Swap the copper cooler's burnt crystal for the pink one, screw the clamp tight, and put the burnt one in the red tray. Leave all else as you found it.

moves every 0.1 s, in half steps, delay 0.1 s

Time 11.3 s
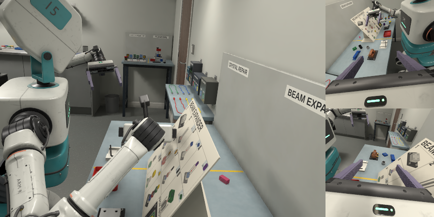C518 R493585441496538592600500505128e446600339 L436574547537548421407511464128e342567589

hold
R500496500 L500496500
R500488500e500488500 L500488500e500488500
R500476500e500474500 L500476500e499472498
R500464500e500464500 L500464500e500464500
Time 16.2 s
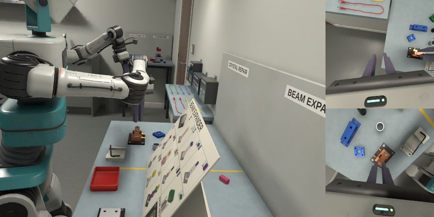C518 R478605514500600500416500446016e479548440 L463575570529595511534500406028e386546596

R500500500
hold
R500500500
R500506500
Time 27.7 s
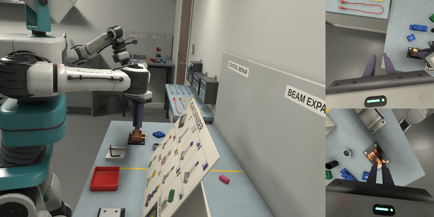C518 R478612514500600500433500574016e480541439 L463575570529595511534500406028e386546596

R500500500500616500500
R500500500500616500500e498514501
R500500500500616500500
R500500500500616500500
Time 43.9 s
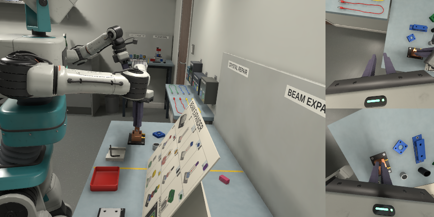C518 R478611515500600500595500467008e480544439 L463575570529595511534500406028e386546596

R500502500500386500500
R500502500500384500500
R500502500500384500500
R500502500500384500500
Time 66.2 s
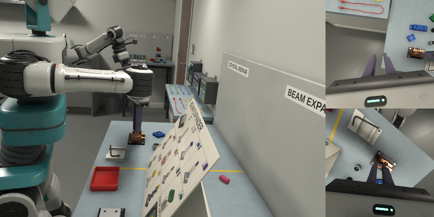C518 R478611503500600500461500592016e485540429 L463575570529595511534500406028e386545596

R500500500500616500500
R498498501501616502500
R498500501501616502500
R500502500500616500500
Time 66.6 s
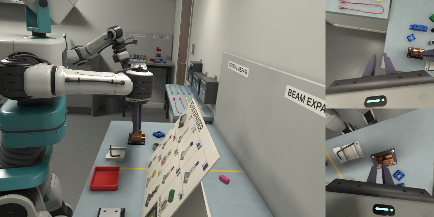C518 R478611504500600500547500588016e485542429 L463575570529595511534500406028e386546596

R500502500500616500500
R500500500500616500500
R502498499500616500500
R502500499500616500500
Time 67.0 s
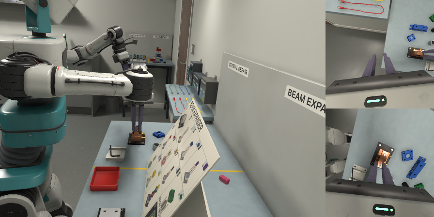C518 R478612504500600500598500519016e485543429 L463575570529595511534500406028e386546596

R500500500500616500500e499510498
R500500500500614500500
R500500500500614500500
R500500500500616500500
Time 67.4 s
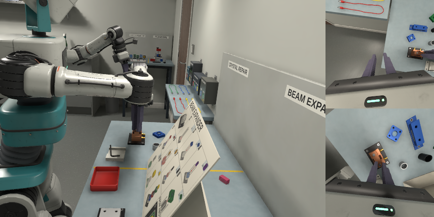C518 R478611503500600500577500436016e485545429 L463575570529595511534500406028e386546596

R500500500500616500500
R500500500500616500500
R500500500500616500500
R500500500500616500500
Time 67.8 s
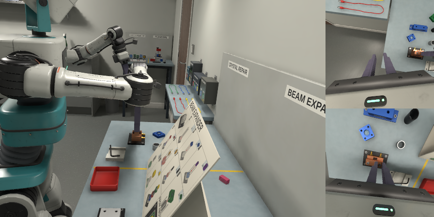C518 R478611503500600500499500400016e484546428 L463575570529595511534500406028e386546596

R500500500500616500500
R500500500500610500484e497516502
R500500500500570500500
R500500500500526500500
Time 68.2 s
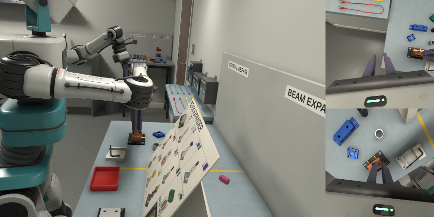C518 R478611503500600500423500437016e484549428 L463575570529595511534500406028e386546596

hold
hold
hold
R500502500500494500500
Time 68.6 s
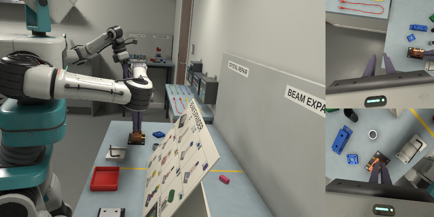C518 R478611503500600500416500446008e484549428 L463575570529595511534500406028e386546596

R500502500500454500500
R500500500500410500500
R500500500500390500500
R500502500500386500500
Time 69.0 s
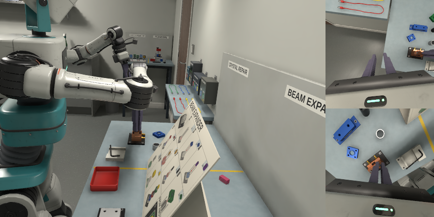C518 R478611503500600500440500420008e484548428 L463575570529595511534500406028e386546596

R500502500499384498500
R500500500499384498500
R500500500500384500500
R500500500500384500500
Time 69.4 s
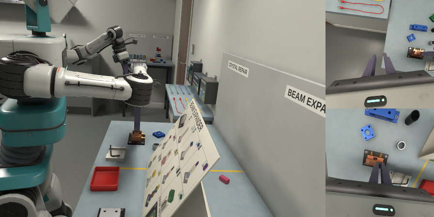C518 R478611504500600500523500403008e484546429 L463575570529595511534500406028e386546596

R500500500500384500500
R500500500500384500500
R500500500500384500500
R500500500500384500500
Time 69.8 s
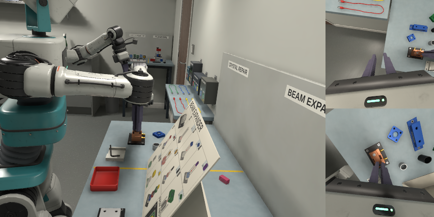C518 R478611504500600500590500457008e485544428 L463575570529595511534500406028e386546596

R500500500500384500500
R500500500500384500500
R500500500499386498500
R500500500499386498500
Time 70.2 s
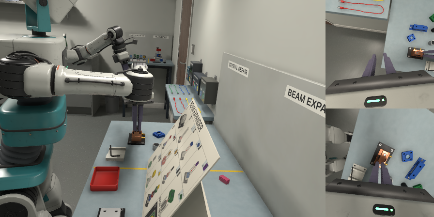C518 R478611504500600500590500543008e485543429 L463575570529595511534500406028e386546596

R500500500500384500500
R500502500500384500500
R500502500500384500500
R500500500500384500500
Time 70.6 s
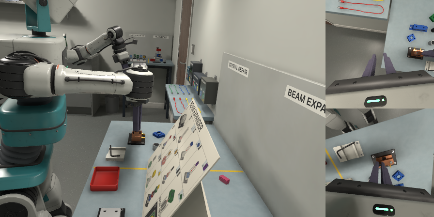C518 R478611504500600500524500597008e485541429 L463575570529595511534500406028e386546596

R500500500500384500500
R500500500500384500500
R500500500500384500500
R500502500500390500500
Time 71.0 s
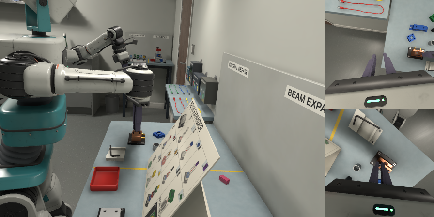C518 R478611503500600500440500580008e485541429 L463575570529595511534500406028e386546596

R500502500500428500500
hold
R500502500500496500500
hold
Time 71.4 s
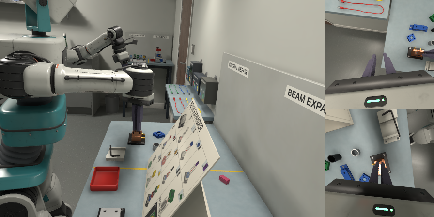C518 R478611503500600500407500538008e485540429 L463575570529595511534500406028e386546596

R500502500500500500510
R500502500500502500507
hold
hold
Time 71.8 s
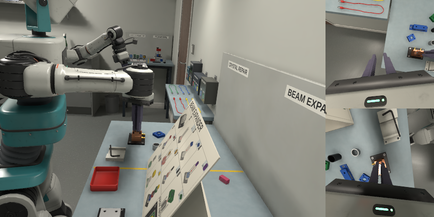C518 R478611503500600500407500538008e485540429 L463575570529595511534500406028e386546596

R500502500500500500500
hold
R500498500500506500500
R500498500500544500500
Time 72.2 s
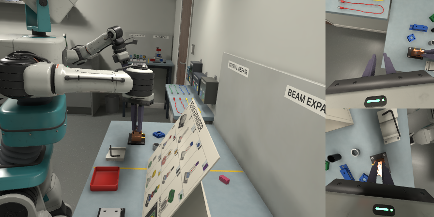C518 R478611503500600500407500538015e485540429 L463575570529595511534500406028e386546596

R500500500500590500500
R500500500500612500500
R500500500500616500500
R500500500500616500500
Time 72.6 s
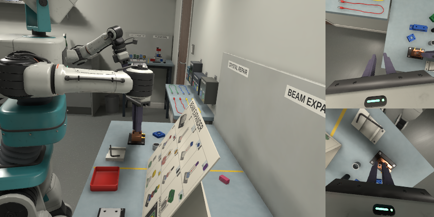C518 R478611503500600500452500587015e485540429 L463575570529595511534500406028e386546596

R500500500500616500500
R500500500500616500500
R500500500500614500500
R500500500500614500500e499514498
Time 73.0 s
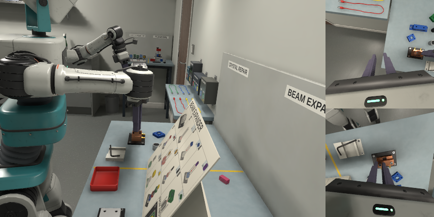C518 R478611503500600500537500593015e485541429 L463575570529595511534500406028e386546596

R498500501501616502500
R500502500500616500500
R500502500500616500500
R500500500500616500500
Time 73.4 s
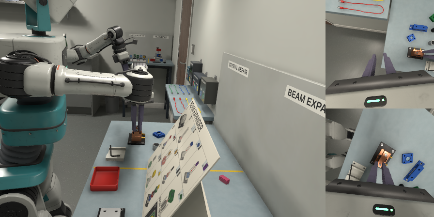C518 R478611503500600500595500530015e485543429 L463575570529595511534500406028e386545596

R500498500500616500500
R501500502500616500500
R500500500500616500500
R500500500500616500500
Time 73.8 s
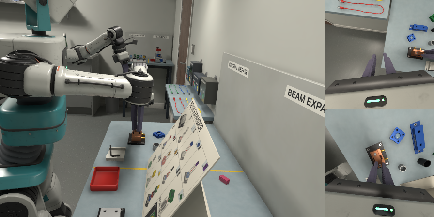C518 R478611504499600500583500445015e484545429 L463575570529595511534500406028e386545596

R500500500500616500500
R500500500499616498500
R500500500499614498500
R500500500500614500500
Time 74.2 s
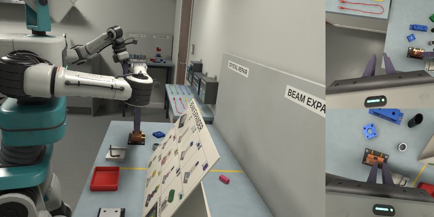C518 R478611504500600500510500400015e484546429 L463575570529595511534500406028e386545596

R500500500500616500500
R500500500500616500500
R500500500500610500484
R500500500500572500500
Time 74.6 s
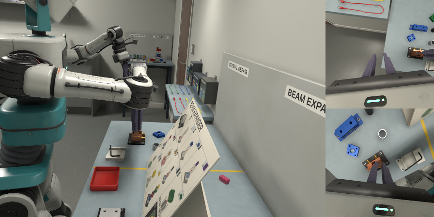C518 R478611504500600500430500429015e484548429 L463575570529595511534500406028e386545596

R500500500500526500500
hold
hold
hold
R500500500500494500500
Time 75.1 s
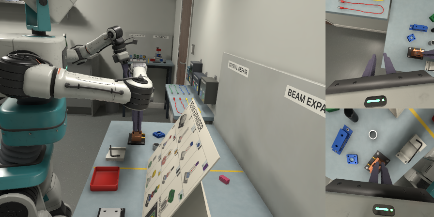C518 R478611504500600500416500446009e484549429 L463575570529595511534500406028e386545596

R500500500500456500500
R500500500500410500500
R500500500500390500500
R500500500500386500500
